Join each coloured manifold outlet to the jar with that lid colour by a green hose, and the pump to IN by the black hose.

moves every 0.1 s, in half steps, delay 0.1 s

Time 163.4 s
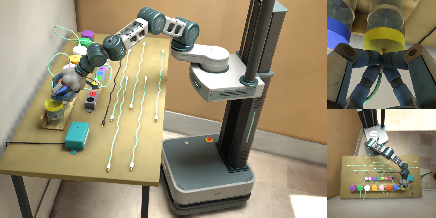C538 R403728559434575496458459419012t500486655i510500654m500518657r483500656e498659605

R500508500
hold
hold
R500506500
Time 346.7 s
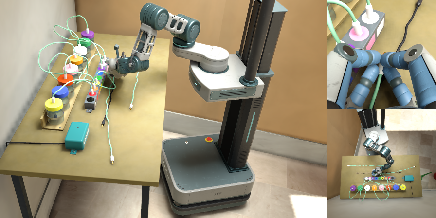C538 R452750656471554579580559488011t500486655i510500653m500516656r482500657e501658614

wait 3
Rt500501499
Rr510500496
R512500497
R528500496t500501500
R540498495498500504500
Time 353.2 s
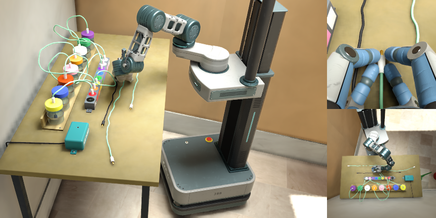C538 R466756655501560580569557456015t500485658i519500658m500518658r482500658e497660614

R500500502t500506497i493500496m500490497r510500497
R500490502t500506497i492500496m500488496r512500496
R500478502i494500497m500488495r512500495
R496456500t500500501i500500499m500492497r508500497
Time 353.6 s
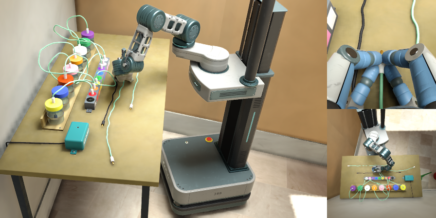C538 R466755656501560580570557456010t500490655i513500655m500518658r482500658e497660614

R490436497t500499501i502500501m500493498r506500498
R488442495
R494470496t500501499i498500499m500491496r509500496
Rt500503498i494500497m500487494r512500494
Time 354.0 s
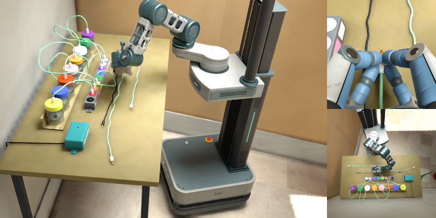C538 R465745655501561580570556456011t500489656i514500656m500518659r482500658e499653616

hold
Rt500500501i499500500m500492496r508500496
R500502500t500499501i502500501m500493497r506500497
R504520502i501500500r507500497
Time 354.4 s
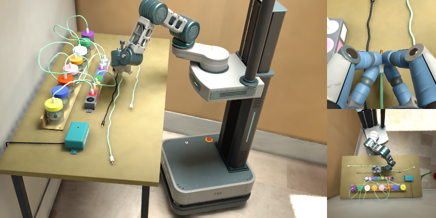C538 R465744655502560580570557456010t500490656i513500655m500518658r482500658e499653616

R508542505
R510554505t500503498i495500498m500488495r511500495e494534496
R508552503i494500497m500487494r513500494
R504534502i495500498
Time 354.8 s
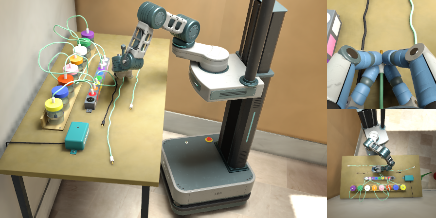C538 R466752656502560580570557456009t500490655i513500655m500518658r482500658e498657615

Rt500499501i501500501m500493497r507500498
hold
Rr507500497
Rt500501499i498500499m500491496r509500496
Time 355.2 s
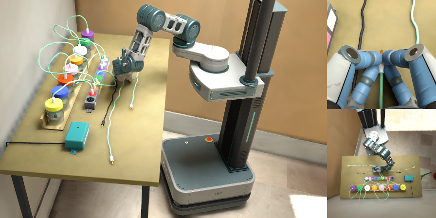C538 R466755656502560580570557456010t500489656i514500656m500518659r482500659e497660614

Rt500497501i500500501m500495498r505500498
Rm500494498r506500498
Rt500487501i511500501m500506498r495500498
Ri511500501m500506498r494500498
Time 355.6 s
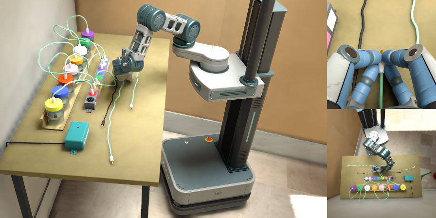C538 R466755656502560580570557456014t500486657i514500657m500519659r481500659e497660615

R500498498m500507497r493500497
Rm500504499r496500499
R500502500m500501500r499500500
R500506502m500500501r500500501
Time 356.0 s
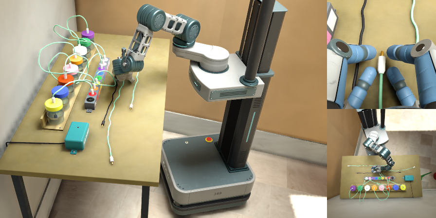C538 R466755656502560580570557456031t500476657i524500658m500525656r475500656e498659614

R500506500
R500506500m500501502
Rr498500502
hold
Rm500504502r497500502
Rr496500502
R498500506500504500500m500505502
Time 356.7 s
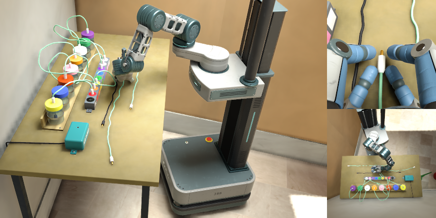C538 R467755656501560580570557456027t500476657i525500658m500522657r478500657e497660614

R499498508500506500500r495500502
R498502506m500505502r495500502
R500506504m500505502
R500508502
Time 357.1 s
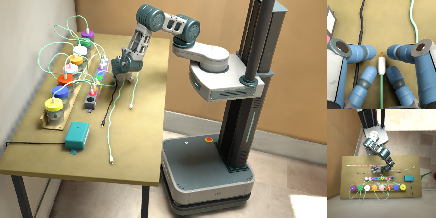C538 R466755656503560580568557454029t500476657i525500658m500524658r476500658e497660615

hold
Rr496500501
R500508502500500498500r495500501
Rm500506502
Rt500511501i489500500m500496501r509500501
R500510502t500511500m500496500
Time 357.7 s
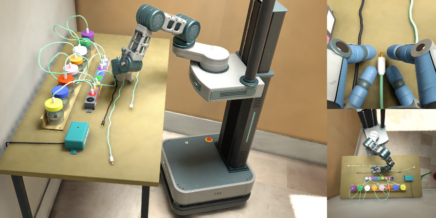C538 R466755656504560580568557454028t500476657i524500658m500523657r477500657e497660615

R498510502t500506500i494500500m500495500r505500500
R498508504t500501499i498500499m500499500r502500499
R498506504t500503498i495500497m500494497r507500496
R498500502t500506497i492500495m500491496r510500495
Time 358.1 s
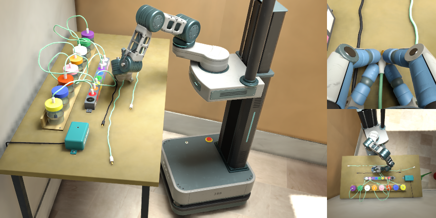C538 R467756656504560580569556454015t500485657i515500657m500519657r482500658e496660615

R498490502m500491496r510500495
R500478502
R498458500t500498501i502500501m500496499r504500498
R490438497r504500498
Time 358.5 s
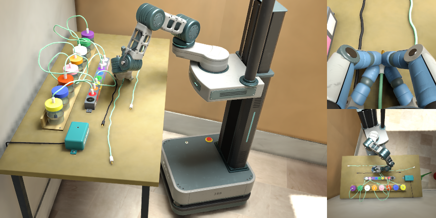C538 R466753657504560580569556454011t500489655i511500655m500519657r483500657e497659615

R488442497m500496498
R494468496t500501499i498500499m500493497r506500497
Rt500503498i495500497m500490495r510500495
Rt500503498
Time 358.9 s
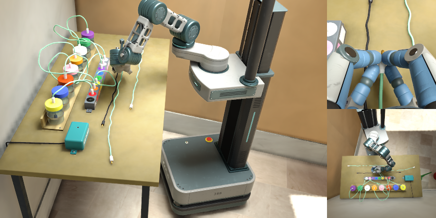C538 R465744656504561580569556454013t500488656i512500655m500520658r483500657e499653617

Ri496500498r509500496
Rt500499501i502500501m500496498r503500499
hold
Rt500499501
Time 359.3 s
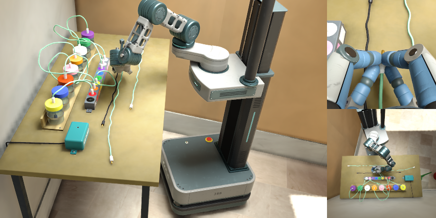C538 R465744656504560580569556454013t500488656i512500655m500520658r483500657e499653616

R500498502i499500500m500493498r505500498
R504488502t500503498i495500497m500490495r509500495
R508472503
R513454507500500502500t500503498i495500498m500490495r510500495
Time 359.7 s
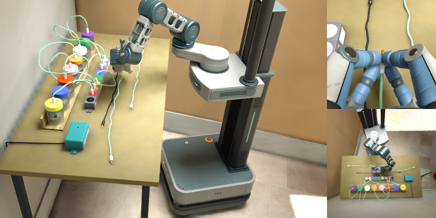C538 R465742656504560580569556454012t500488655i511500654m500519657r483500657e499652617

R515444511498502504500t500499501i501500501m500495498r504500499
R511446513493504515500e540456543
R507452513488506527500e549456556
R503458514485508533500t500501500i499500500m500493498r506500498
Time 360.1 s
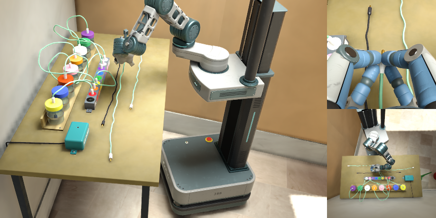C538 R467732658500563578564560451014t500487656i512500655m500520657r483500657e505644622

R501464512485510533500t500504498i495500498m500489495r510500495
R495470510482510531500
R491472511482510531500t500501499i499500499m500492496r506500496
R487474511482512531500t500499501i502500501m500495498r504500499
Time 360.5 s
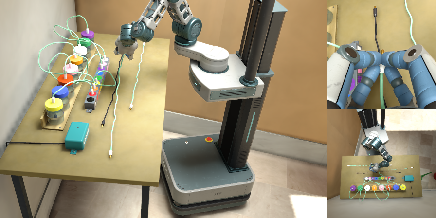C538 R467724660489571570545566440012t500489655i511500655m500519658r484500657e515635634

R485478509480512532500
R481482508480512530500r504500498
R478484506480512530500t500503498i496500498m500491496r508500496
R476490502478512530500t500504498i495500497m500489495r510500495
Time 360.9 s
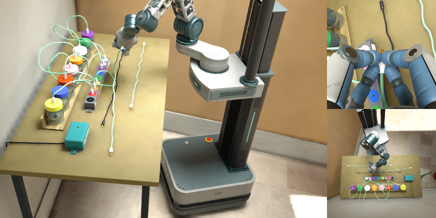C538 R463720662479576562524565428014t500487657i512500656m500520658r483500657e522630644

R476494498478512528500t500503498
R478496496476514528500t500499501i501500501m500495498r504500499
R475498494476514526500
R477500492476514526500t500499500r504500498
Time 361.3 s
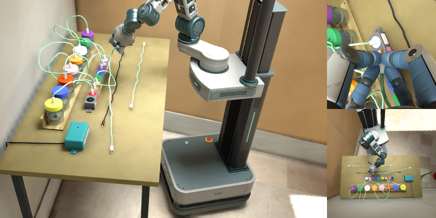C538 R458719661468579552503556417013t500488656i512500655m500519658r483500658e527628651

R477502492476514526500t500501499i499500499m500494497r506500497
R479504490474514524500t500504498i495500497m500490495r510500495
R479506490474516522500
R481506489474516522500t500501499i498500499m500493497r507500497
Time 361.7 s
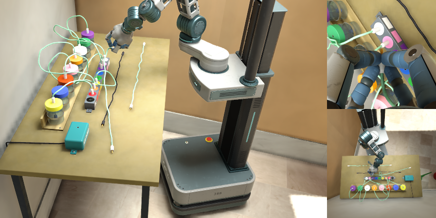C538 R453720659459581542486539409011t500489656i511500655m500519657r483500657e529627656

R481508487472516522500t500499500i501500500m500496498r504500498
R481508485472516520500
R481510485471516518500i501500500
R481512483471516518500t500502499i497500498m500491496r508500496
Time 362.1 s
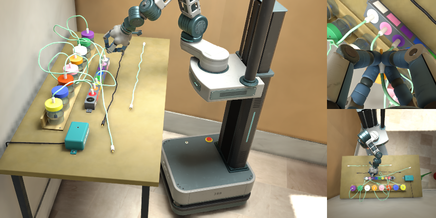C538 R448721656451581531470518406013t500488656i512500655m500520657r483500657e531627659

R483512483469516518500t500503499i495500498m500490496r510500496
R484514481469516516500r510500496
R484516481469516514500t500499501i501500501m500496498r504500498
R484518479469516514500
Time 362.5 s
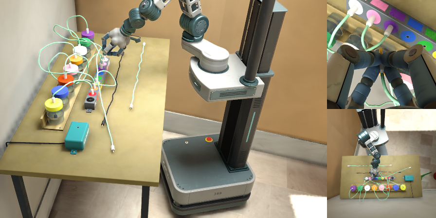C538 R445724652444580521458494410011t500489656i511500655m500519657r484500657e531627660

R484520479467518513500t500499500e494512506
R484526479467518511500t500501499i499500499m500494497r506500497
R487532483467516511500t500504498i495500498m500493497r507500497
R491544487471514508500t500499501i501500502m500501502r499500502
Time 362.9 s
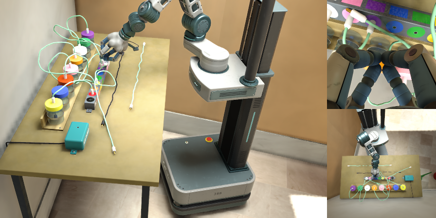C538 R441729648438578510448470420008t500488656i512500655m500514655r487500655e529630661

R495552492474514506500t500498502m500501503
R498548496482508503500t500499501i502500501m500503501r498500501
R500540498492502503500t500504499i495500498m500496498r505500498
R500524500t500500501i501500500m500499500r500500501
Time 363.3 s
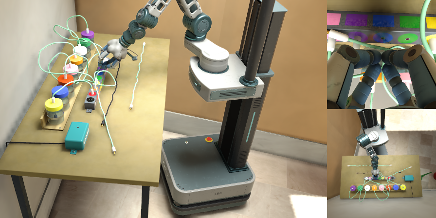C538 R440739646436576503444455430010t500487657i513500657m500515657r486500657e524633660

Rt500499500i501500501m500499501
hold
hold
hold
R491492491497510484500t500495500i505500500m500505500r495500499
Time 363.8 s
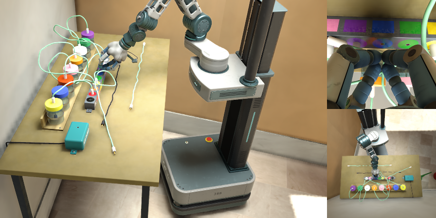C538 R440741646435576503444455430008t500487657i514500657m500514657r486500658e522634659

R481486483496520470500t500489500i511500500m500511500r489500499
R474484478495524462500r490500500
R478490478495522464500
R487494487496514478500
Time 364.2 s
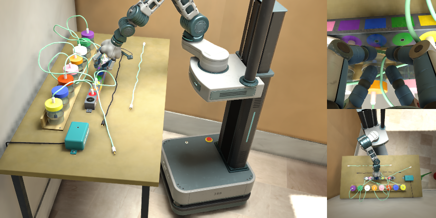C538 R436739643453588508428466440028t500477657i523500657m500523657r477500657e519634658

R496498494
hold
hold
hold
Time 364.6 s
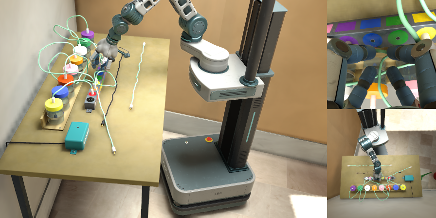C538 R436738642459591508423470443030t500476657i524500657m500525657r475500658e515635656

R500516500
R498530498
R498538498
R498532498
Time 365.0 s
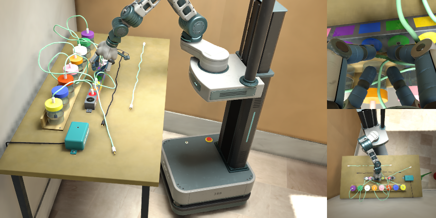C538 R435742641459591508423470443030t500476657i524500657m500525657r475500658e514636655

R500520498
hold
hold
hold
